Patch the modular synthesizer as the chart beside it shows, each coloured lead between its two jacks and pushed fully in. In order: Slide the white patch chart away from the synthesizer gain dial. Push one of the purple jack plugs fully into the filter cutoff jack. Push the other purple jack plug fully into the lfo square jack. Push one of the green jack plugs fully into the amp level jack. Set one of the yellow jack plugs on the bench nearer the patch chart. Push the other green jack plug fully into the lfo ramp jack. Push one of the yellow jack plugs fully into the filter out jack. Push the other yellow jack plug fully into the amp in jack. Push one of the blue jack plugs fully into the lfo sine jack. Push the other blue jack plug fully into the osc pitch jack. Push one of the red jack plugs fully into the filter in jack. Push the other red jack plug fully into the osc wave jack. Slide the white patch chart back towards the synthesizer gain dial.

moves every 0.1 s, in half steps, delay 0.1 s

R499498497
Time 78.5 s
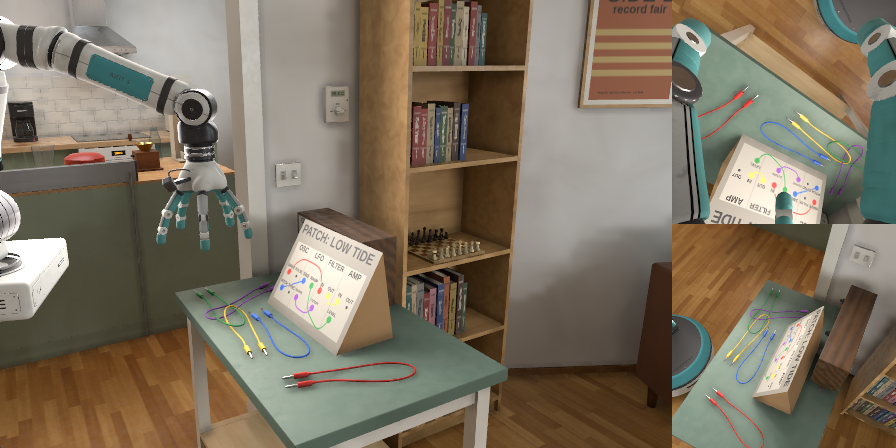C516 R431584535500600500478500598158t500410647i585472647m553573647r447573647l415472647e334490533

R498494499
R498482499e500482500
R499464497e500464500
R499452497e498456499
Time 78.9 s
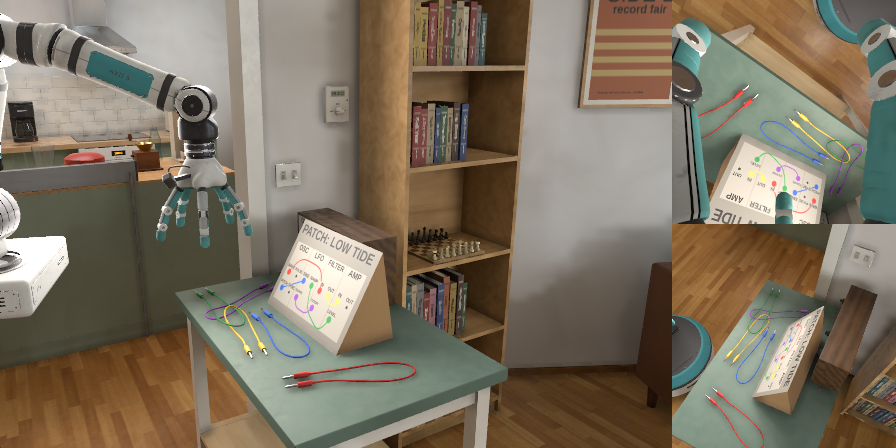C516 R431581535500600500478500598158t500410647i585472647m553573647r447573647l415472647e334489533

R497448497e496458501
R496450499e498458499
R498454499e500458500
R498460499e500458500
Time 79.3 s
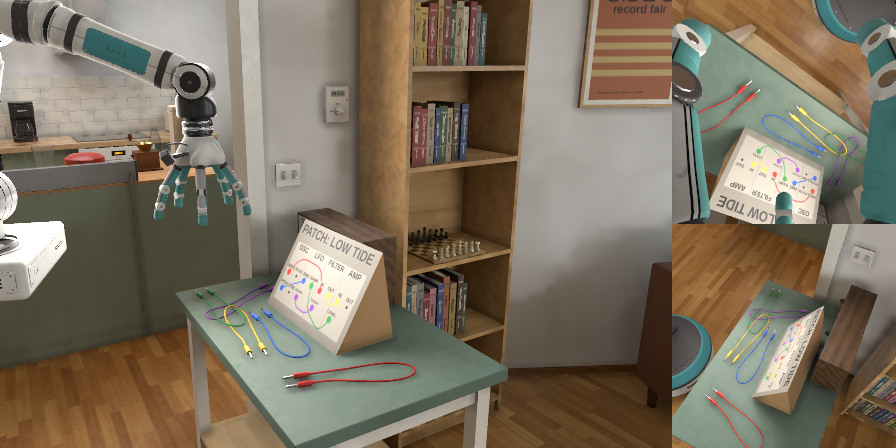C516 R431570535500600500478500598158t500410647i585472647m553573647r447573647l415472647e333477533

R499462497e502460501
R499470497e504460499
R499484497e504476499
hold
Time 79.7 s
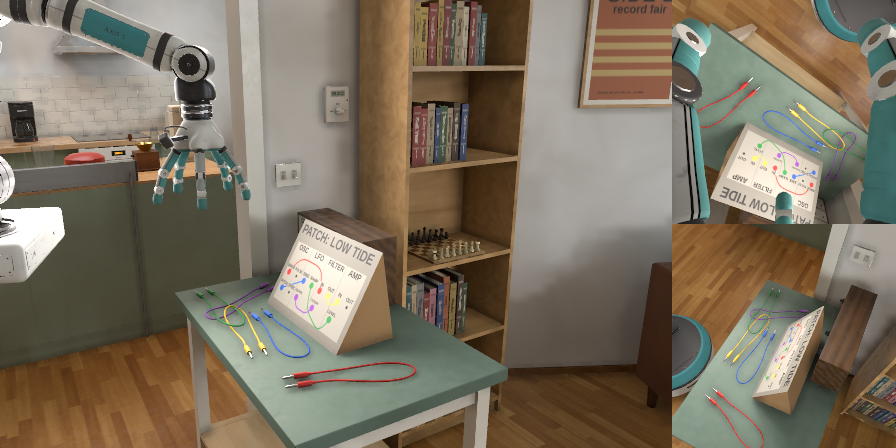C516 R431564535500600500478500598158t500410647i585472647m553573647r447573647l415472647e334471533

hold
hold
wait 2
B504500503
B511500508
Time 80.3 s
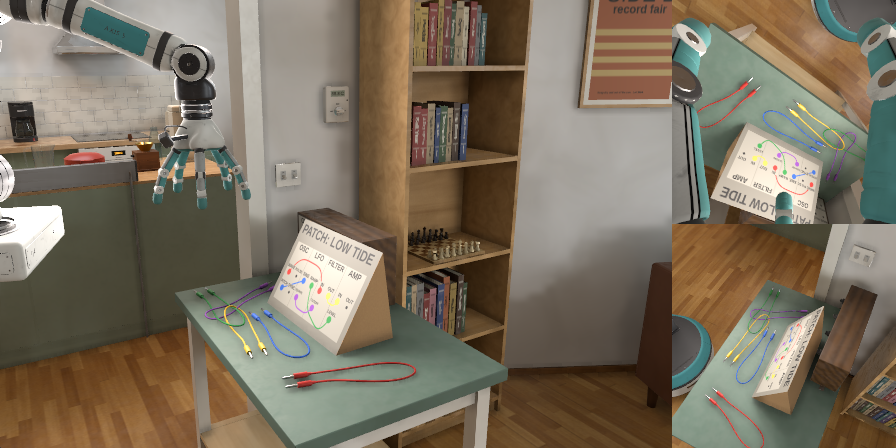C516 R431564535500600500478500598158t500410647i585472647m553573647r447573647l415472647e334470533

B520500514
B528501520
B535501525
B541501529
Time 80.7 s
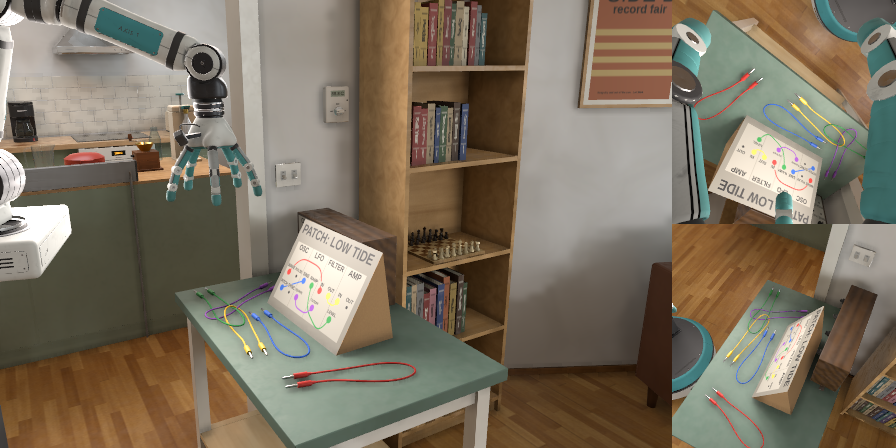C516 R438563541500600500475500597158t500410647i585472647m553573647r447573647l415472647e341470536

B546501533
B549502535
B550502536
B550502536
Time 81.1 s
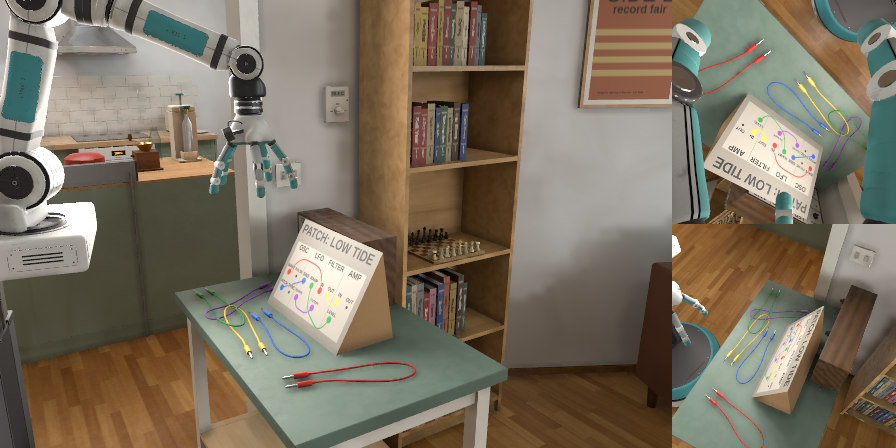C516 R455564560500600500465500594158t500410647i585472647m553573647r447573647l415472647e359470545

B548502535
B545501532
B541501529
B535501525
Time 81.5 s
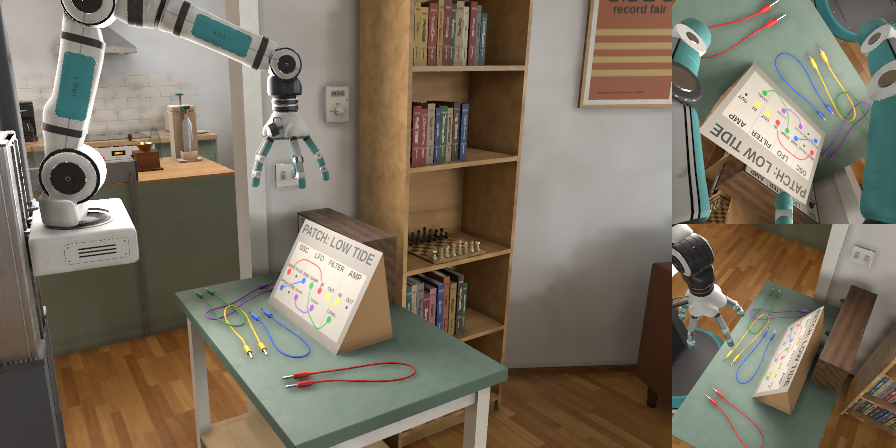C516 R472564582500600500456500590158t500410647i585472647m553573647r447573647l415472647e378470557

B528501520
B520500515
B511500509
hold
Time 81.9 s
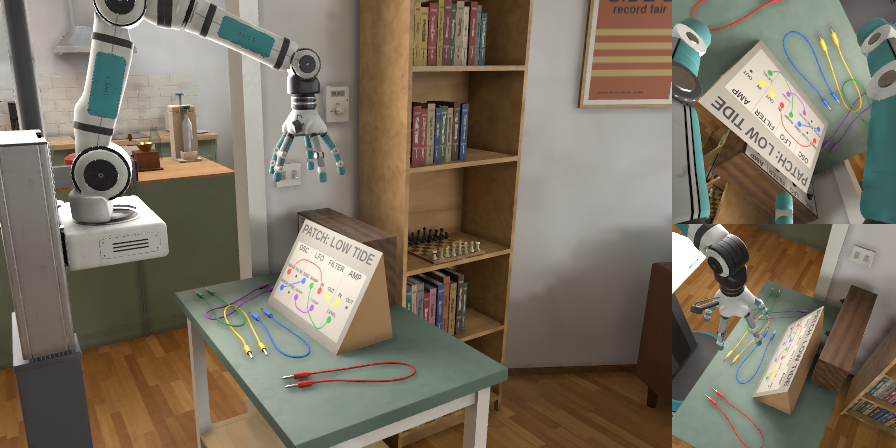C516 R481564597500600500450500586158t500410647i585472647m553573647r447573647l415472647e388470565

hold
hold
hold
hold
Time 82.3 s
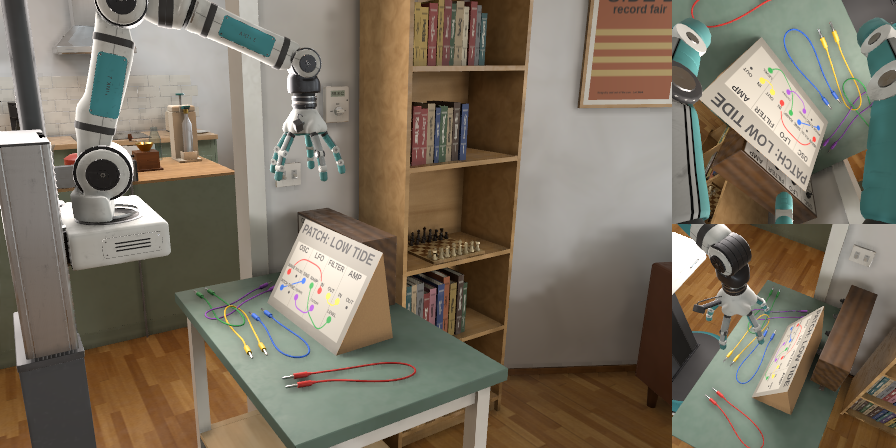C516 R480563597500600500450500586158t500410647i585472647m553573647r447573647l415472647e388470565

hold
hold
R503508512499510502500t500501500i499500500m499499500r501499500l501500500
R510520530498520503500t500504500i496501500m497496500r503496500l504501500
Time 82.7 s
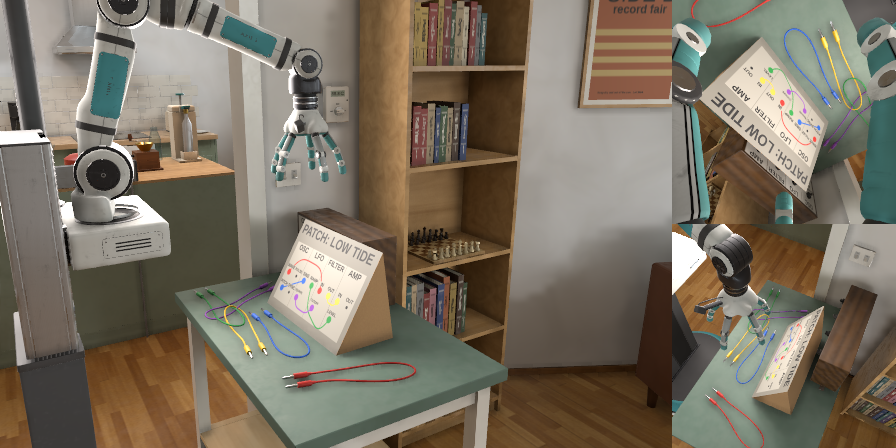C516 R481564597500600500450500586158t500410647i585472647m553573647r447573647l415472647e389470566

R514530545498528503500t500508500i493503500m496494500r504494500l507503500
R515534551496532502500t500510500i491503500m495492500r505492500l509503500
R515534553496534502500t500510500i490503500m494492500r506492500l510503500
R515536553496536502500t500508500i490503500m494491500r506491500l510503500
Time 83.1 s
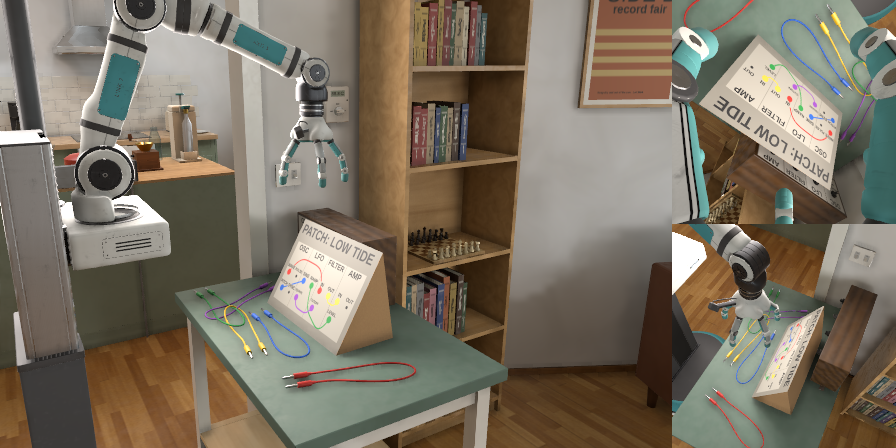C516 R483570606498600497467502595148t500418647i578475647m548566647r452566647l422475647e397472570

R515536553496536502500t500506500i490503500m494492500r506492500l510503500
R515536553496536502500t500505500i496501500m498497500r502497500l504501500
R514536552496536502500t500505500i496501500m498497500r502497500l504501500
R514536552496534502500t500502500i491503500m494492500r506492500l509503500
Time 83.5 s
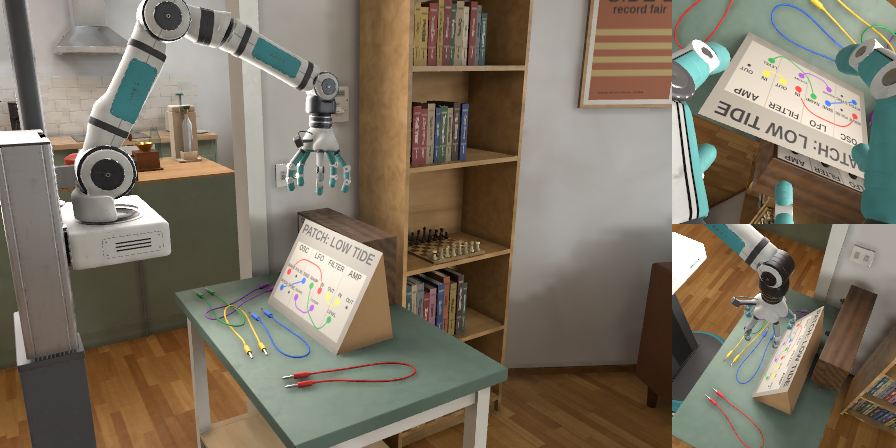C516 R487579620494600494498506600127t500428647i567478647m542557647r458557647l433478647e409479580

R513536554497534500500t500496500i500500499m500500499r500500499l500500499
R513538554496536499500t500499500i500500499m500500499r500500499l500500499
R511538553496536499500t500502500i500501500m499500500r501500500l500501500
R512538551497536500500i501500500m500501500r500501500l499500500
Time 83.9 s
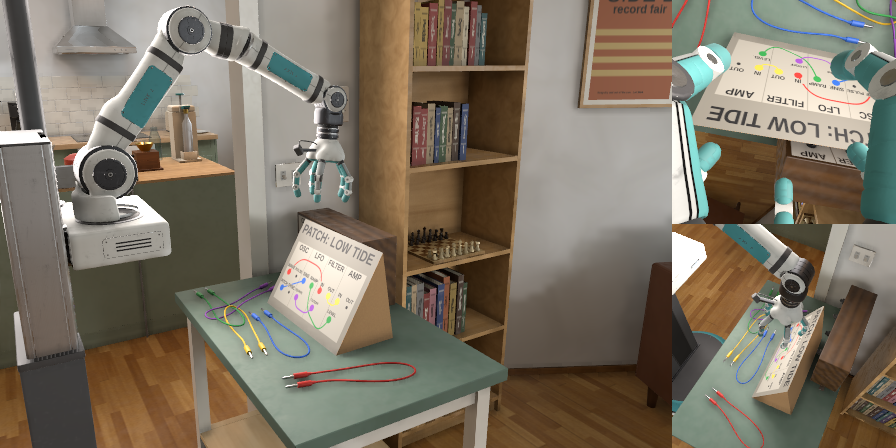C516 R490586631492599493521509597123t500427647i564479646m540555646r460555646l436479646e415484586

R512538551497534500500
R511538550496534499500
R509538551496536499500m501501500r499501500
R508540550496536499500
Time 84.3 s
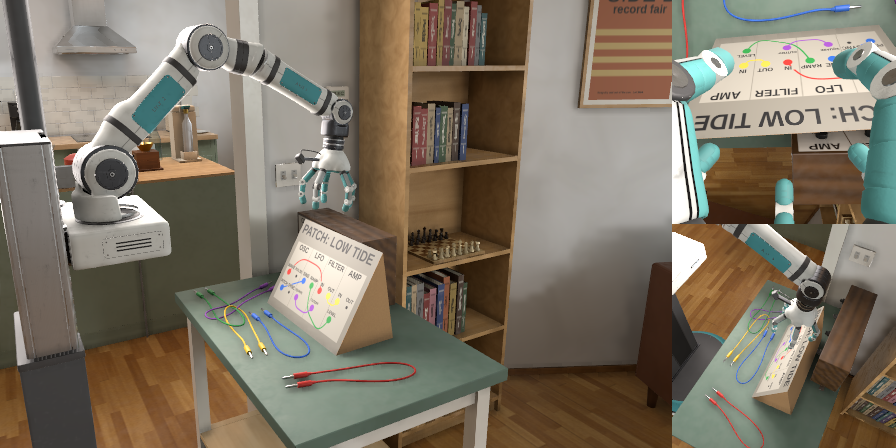C516 R493595643489599491546513588121t500430647i565479647m540555647r460555647l435479647e422493595

R507542548496536499500
R504542545496536499500
R501544543496534499500
R499544539496532499500
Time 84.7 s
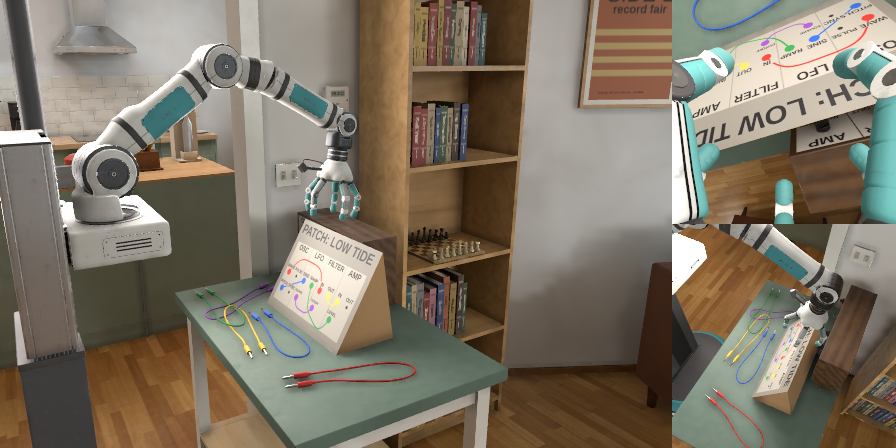C516 R494606655486599490571517568122t500430647i565479646m540556647r460556647l435479646e429506604

R498540530496528499500
R497532520497522500500
R499518509500512500500
hold
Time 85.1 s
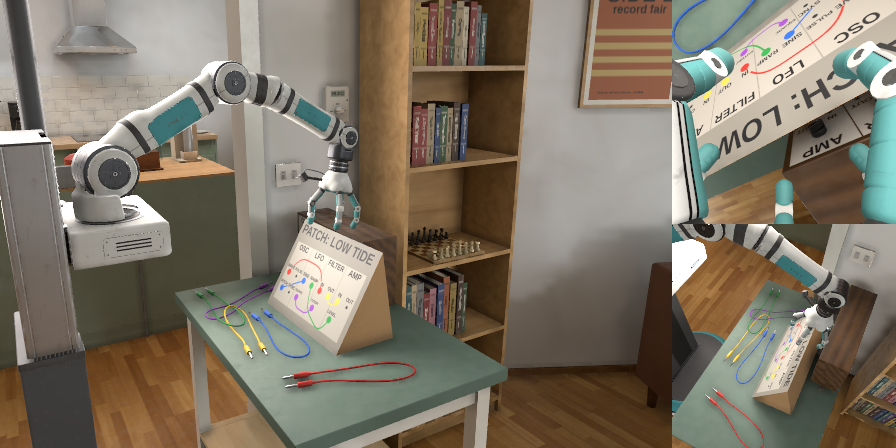C516 R494614662484598490582519554122t500430647i565479646m540556647r460556647l435479646e431512608

hold
R498498496500500500500
R498498499
hold
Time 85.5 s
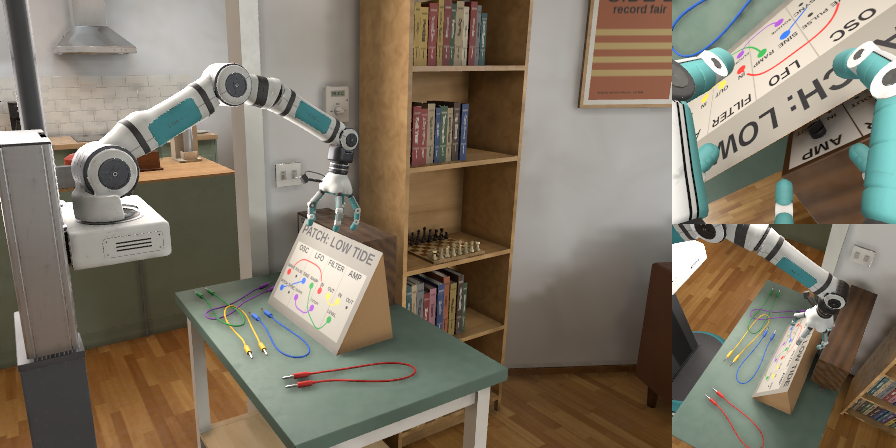C516 R494615662484598490583518552122t500430647i565479646m540556647r460556647l435479646e431513608

R498502496
R496520492
R494542491
R490562490
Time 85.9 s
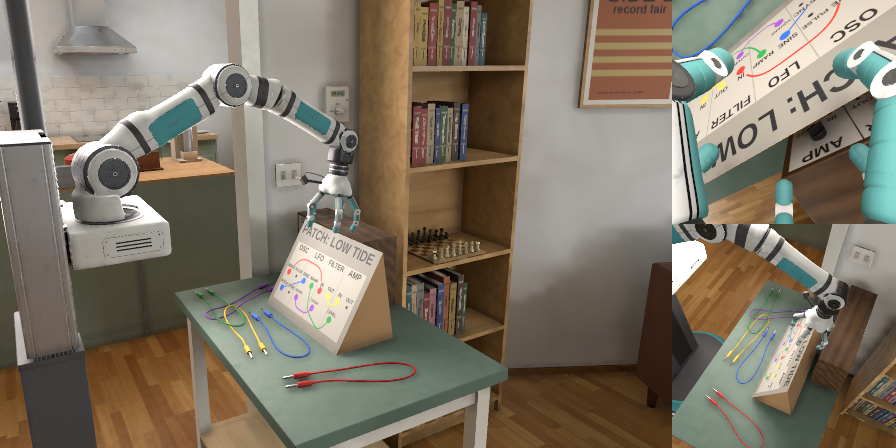C516 R494617662484598490583519552122t500430647i565479646m540556647r460556647l435479646e431513609

R488568489
R490558490
R491548491
R495534494
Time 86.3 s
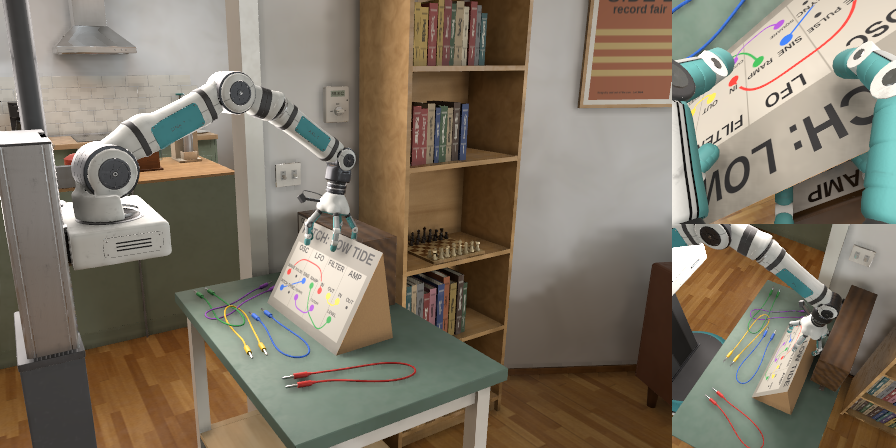C516 R492631660484598490583519552122t500431647i565479646m540556647r460556647l435479646e433518610

R495524494
R498512496
hold
hold
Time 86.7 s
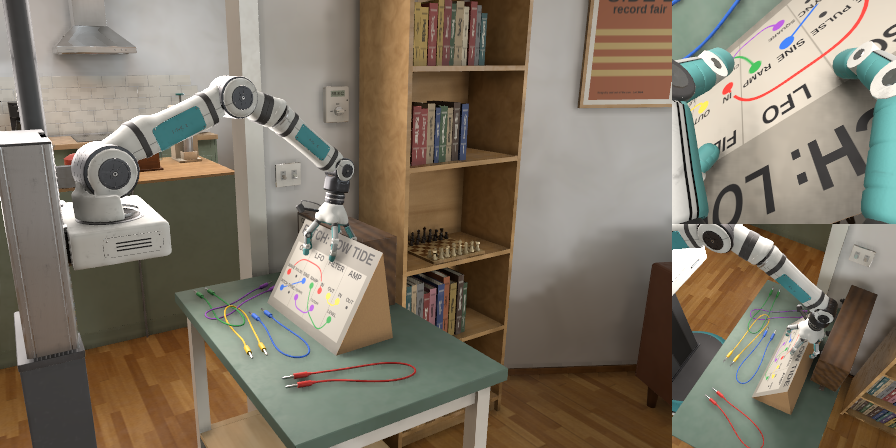C516 R491637660484598490583519552122t500431647i565479646m540556647r460556647l435479646e434520611

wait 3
R498496496
hold
R498496496
hold
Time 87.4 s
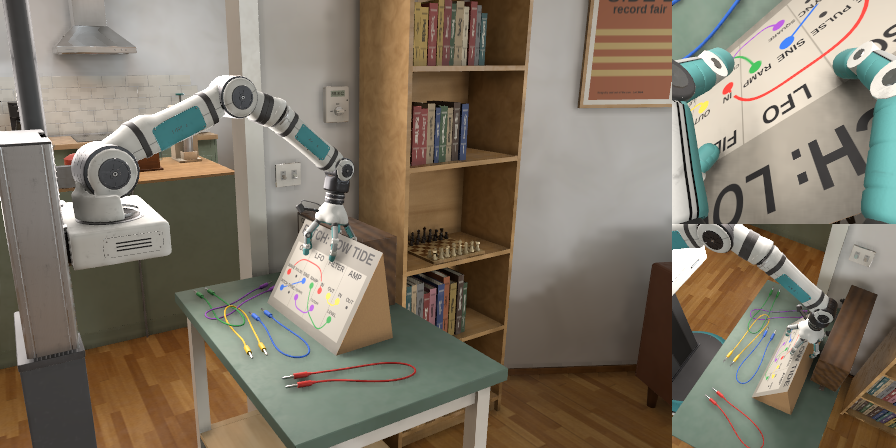C516 R491636659484598490583519552122t500431647i565479646m540556647r460556647l435479646e434520611

hold
Rt500503500i498501500m499498500r501498500l502501500
Rt500506500i495502500m497496500r503496500l505502500
Rt500509499i491503500m495493500r505493500l509503500
Rt500510499i490503500m494491500r506491500l510503500
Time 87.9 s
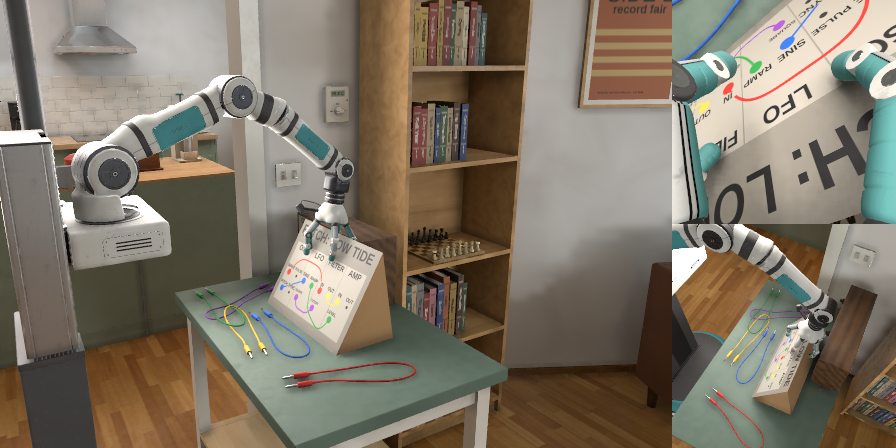C516 R491636659484598490583519552116t500434647i562480646m539553647r461553647l438480646e434520611

Rt500508500i489503500m493490500r507490500l511503500
Rt500506500i489503500m493490500r507490500l511503500
Rt500505500i495501500m500501500r500501500l505501500
Rt500504500i495502500m502503500r498503500l505502500
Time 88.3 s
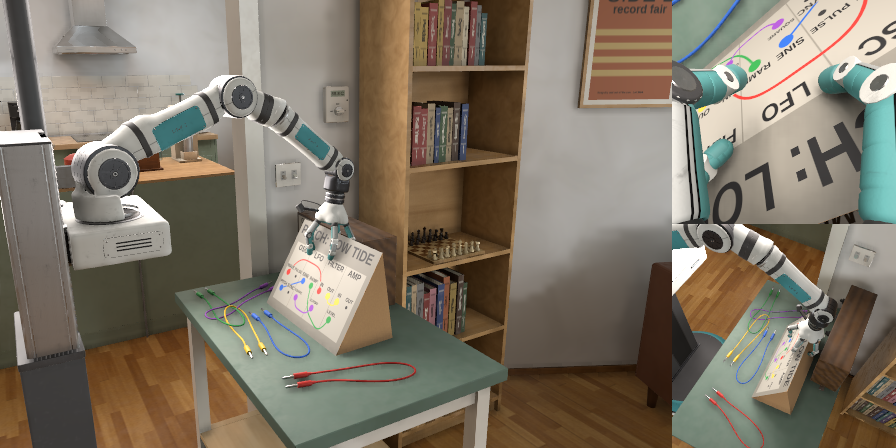C516 R491636659484598490583518553094t500445646i550483647m532544647r468545647l450483647e434520611

Rt500505500i496502500m502503500r498503500l504502500
Rt500505500i496502500
Rt500501500i500501500m500499500r500499500l500501500
Rt500504499i494503499m495493499r505493499l506503499
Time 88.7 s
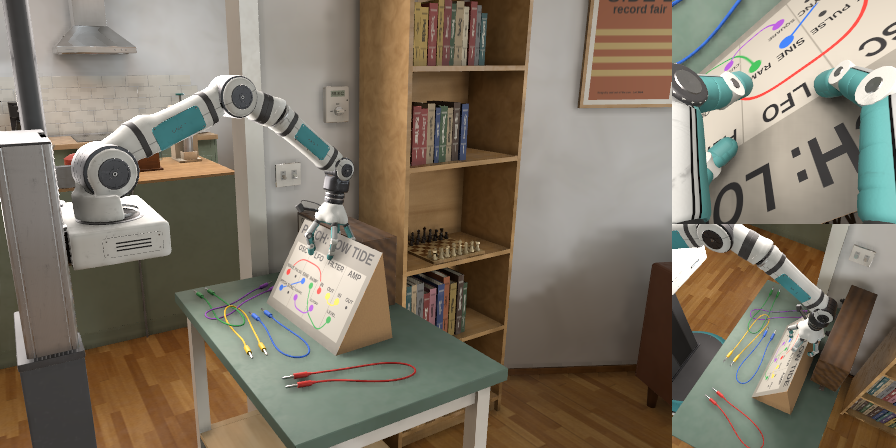C516 R491636659484598490583519552095t500450646i548484647m534547647r466547647l453484647e434520611

Rt500509498i486506497m490486498r510486498l514505497
Rt500515497i478508494m486480496r514480496l522508494
Rt500513497i479509494m487481495r513481495l521508494
Rt500494502i506502502m499496501r502496501l493501502
Ri513500503m500497501r500497501l486500503
